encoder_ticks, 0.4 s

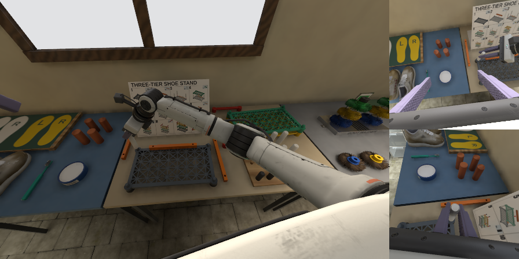R joints 61 -3 -59 64 56 -63 -11, 587 168 152, 29 57 -77, 90 -44 0, 21. L joints -16 117 38 103 112 -78 19, 479 368 419, 41 -7 -91, -18 -98 0, 128. Torso joints 396. Base. Head -15 47. Camera 147 -20 585, 66 -18 -73, -26 -97 0
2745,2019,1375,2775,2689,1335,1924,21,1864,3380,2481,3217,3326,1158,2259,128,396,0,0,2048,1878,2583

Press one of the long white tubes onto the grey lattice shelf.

2736,2020,1374,2766,2688,1345,1914,1,1864,3380,2481,3217,3326,1158,2259,128,396,0,0,2048,1879,2582
